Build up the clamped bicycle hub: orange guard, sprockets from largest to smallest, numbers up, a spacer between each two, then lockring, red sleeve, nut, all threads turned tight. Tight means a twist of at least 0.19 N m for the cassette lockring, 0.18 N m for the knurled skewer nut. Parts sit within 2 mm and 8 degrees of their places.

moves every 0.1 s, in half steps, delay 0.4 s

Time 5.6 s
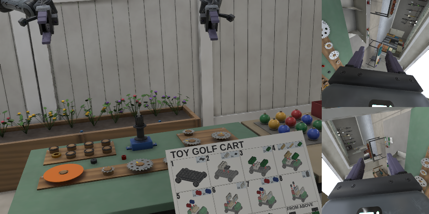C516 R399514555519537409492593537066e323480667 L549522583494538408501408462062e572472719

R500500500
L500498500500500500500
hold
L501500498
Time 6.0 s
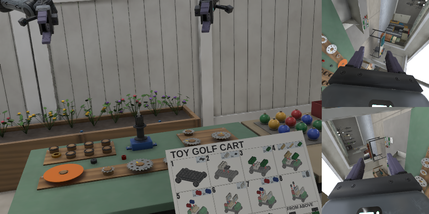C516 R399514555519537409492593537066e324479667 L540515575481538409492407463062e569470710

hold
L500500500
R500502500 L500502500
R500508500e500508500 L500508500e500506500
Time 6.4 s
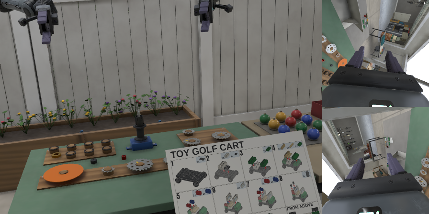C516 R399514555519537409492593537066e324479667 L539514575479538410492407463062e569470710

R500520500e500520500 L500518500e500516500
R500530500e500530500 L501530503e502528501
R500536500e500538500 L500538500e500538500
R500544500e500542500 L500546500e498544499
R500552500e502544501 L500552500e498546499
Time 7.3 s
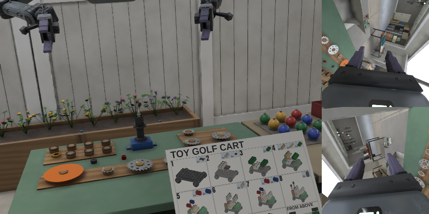C516 R399523555519538409492593537066e324488667 L539523575479538410492407463062e569478709

R500538500e500540500 L497538501e500540500
R500538500e500540500 L497538501e500540500
R500538500e500540500 L500538500e500538500
R500540500e500538500 L502540501e500538500
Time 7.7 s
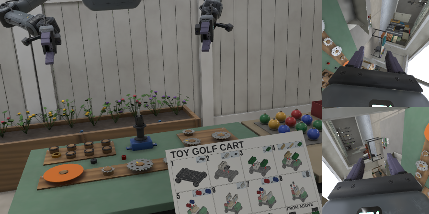C516 R399533555519537409492593537066e324498667 L539534575479538410492407463062e569488709

R500538500e500538500 L501538498e500538500
R500538500e500540500 L500540500e500540500
R500540500e500540500 L500540500e500540500
R500540500e500540500 L500540500e500540500
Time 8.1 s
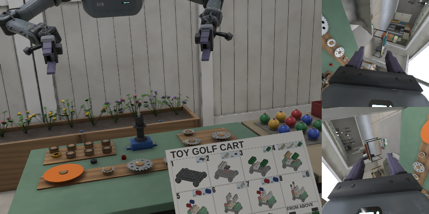C516 R399541555519538409492593537066e324507667 L539541575479538410492407463062e569497709

R500538500e500540500 L500538500e500540500
R500536500e500538500 L500536500e500538500
R500538500e500536500 L500538500e500538500
R500538500e500536500 L500538500e500538500
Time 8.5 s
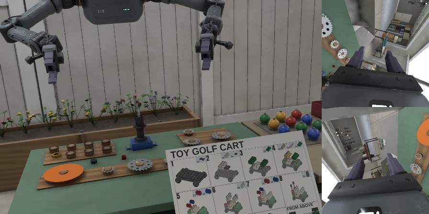C516 R399551555519538409492593537066e324516667 L539551575479538410492407463062e569506709

R498536499e500538500 L500536500e500538500
R500536500e500538500 L500536500e500536500
R500534500e498536499 L500534500e502534501
R500526500e497534498 L500524500e503532502
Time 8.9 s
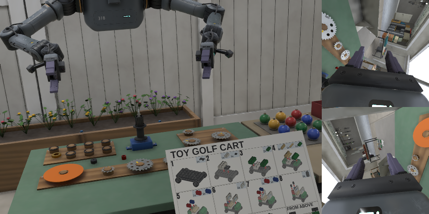C516 R399558555519537409492593537066e324524667 L539559575479538410492407463062e569514709

R500514500e497520501 L500514500e503520502
hold
hold
hold
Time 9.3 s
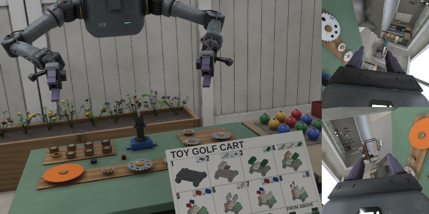C516 R399567555519538409492593537066e324533667 L539567575479538410492407463062e569523709

hold
hold
R500502500 L500502500
R500508500e500508500 L500508500e500508500
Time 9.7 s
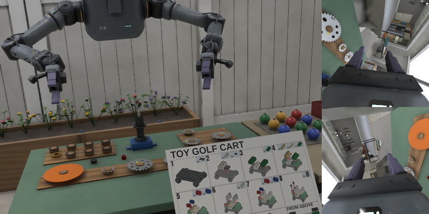C516 R399569555519537409492593537066e324535667 L539569575479537410492407464062e569525710

R500518500e500518500 L500518500e500518500
R500526500e500528500 L500528500e500528500
R500534500e500536500 L500534500e500536500
R500544500e500542500 L500542500e500542500
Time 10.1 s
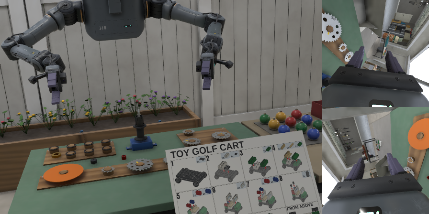C516 R399569555519537409492593537066e324535667 L539570575479537410492407463062e569525710

R500552500e502546501 L500550500e498546499
R500552500e502546501 L500552500e498546499
R500544500e500542500 L500546500e500544500
R500542500e500542500 L500544500e500544500
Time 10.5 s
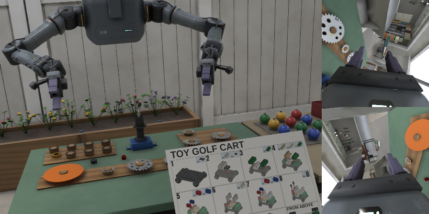C516 R399576555519538409492593537066e324541667 L539577575479538410492407463062e569531710

R500542500e500542500 L500542500e500542500
R500544500e500542500 L500542500e500542500
R500542500e500542500 L500542500e500542500
R498538499e499542502 L500540500e500540500
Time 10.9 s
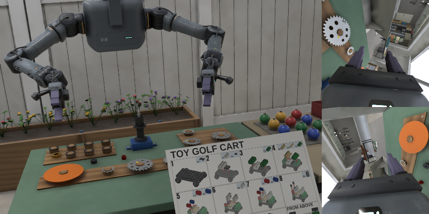C516 R399587555519537409492593537066e324551667 L539588575479538410492407463062e569541709

R500538500e499540502 L500540500e500540500
R500538500e500538500 L500538500e500540500
R500540500e500538500 L499540502e500540500
R500538500e500538500 L498536499e500538500
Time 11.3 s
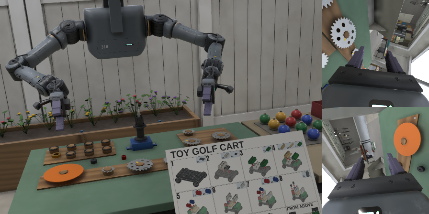C516 R399597555519537409492593537066e324560667 L539598575479538410492407463062e569551709

R500538500e500538500 L500538500e500538500
R500536500e500538500 L500536500e500538500
R500536500e500538500 L500538500e500538500
R500538500e500538500 L500538500e500538500
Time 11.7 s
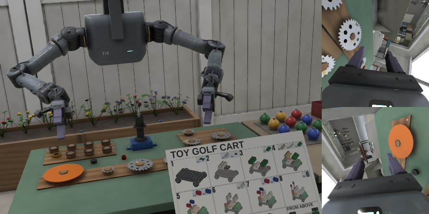C516 R399606555519537409492593537066e324569667 L539606575479538410492407463062e569559709

R500540500e500538500 L500540500e500538500
R500540500e500538500 L500538500e500538500
R500538500e500538500 L500536500e500538500
R500532500e498536499 L500532500e502536501
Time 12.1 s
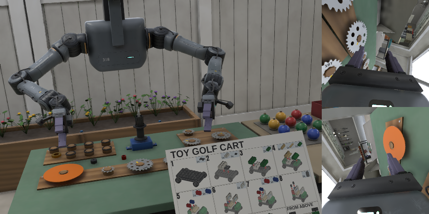C516 R399614555519537409492593537066e324578667 L539615575479538410492407463062e569568709

R500524500e497532498 L500524500e503530502
R500512500e498520499 L500514500e502518501
R500504500
hold
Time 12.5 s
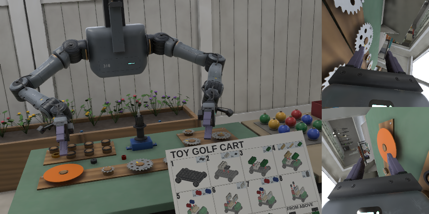C516 R399622555519537409492593537066e324586667 L539622575479538410492407463062e569577709

hold
L500502500
hold
R500504500
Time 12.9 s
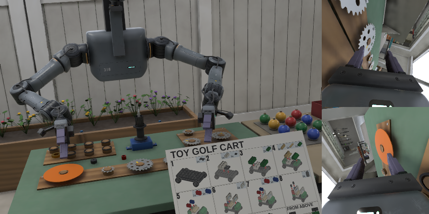C516 R398625555519537409492593537066e323591667 L539625575479537410492407463062e569581710

R500508500
R500516500
R500528500
R501532498
R502526492
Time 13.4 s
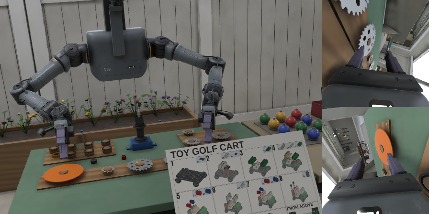C516 R399625555519537409492593537066e324591667 L539625575479538410492407463062e569581710

R502518485
R505508480500498500500
R505502480
R504500484
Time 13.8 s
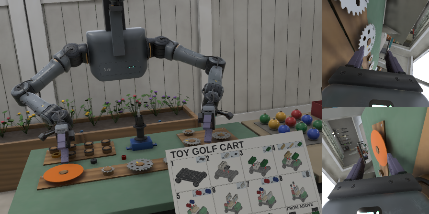C516 R399630555520538409492593537066e325593667 L539625575479538410492407463062e569581710

R503500490
hold
hold
R498500499500500500460
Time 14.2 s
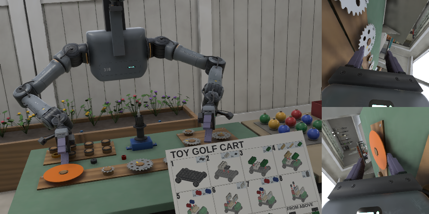C516 R399633551520537409492593537066e328594665 L539625575479538410492407463062e569581710

R498500499500500500460
R500500500500500500460
hold
hold
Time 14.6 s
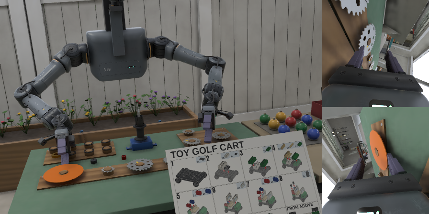C516 R400633550520537410492593537066e329594665 L539625575479538410492407463062e569581710

R500500500500500500460
R500500500500500500464
hold
hold
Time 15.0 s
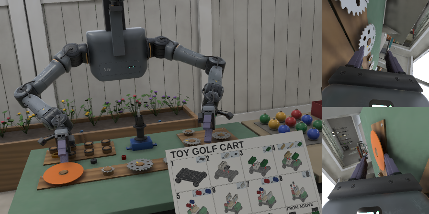C516 R400633549520538410492593537043e329594665 L539625575479538410492407463062e569581710

hold
hold
hold
R500498500
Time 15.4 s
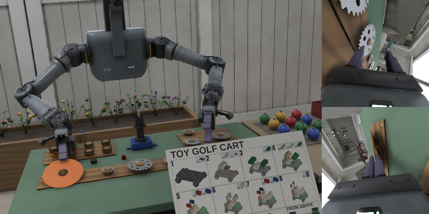C516 R400633549520537410492593537002e329594665 L539625575479538410492407463062e569581710

R500496500499500502500
R500488500497500501500
R500482500497500498500
R503474504494500499500
R508466511494500499500
R520454525494498499500
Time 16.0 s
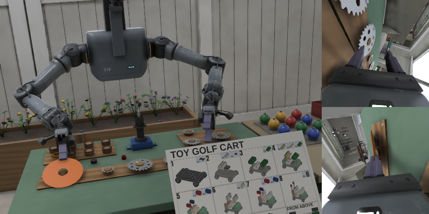C516 R400632549520537409492593536001e329594665 L539625575479538410492407463062e569581710

R530442540497494498500
R540432555498492499500
R547424563497492501500
R552424566497490498500
